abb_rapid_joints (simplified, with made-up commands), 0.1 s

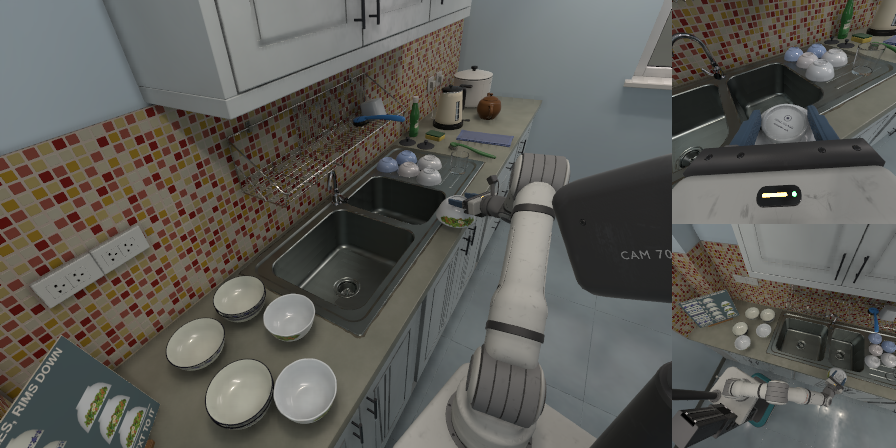R joints 66 47 92 108 52 42, 501 -595 936, 92 -24 -31, -26 -97 -2, 66. Torso joints 446. Base. Camera -4 398 1630, 63 -50 -59, -67 -74 -8
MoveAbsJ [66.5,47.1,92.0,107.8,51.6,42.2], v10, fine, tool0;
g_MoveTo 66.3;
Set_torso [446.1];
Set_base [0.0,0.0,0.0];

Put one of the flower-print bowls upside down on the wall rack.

MoveAbsJ [64.8,43.2,93.2,105.8,50.7,45.5], v300, fine, tool0;
g_MoveTo 53.6;
Set_base [0.2,0.0,0.0];
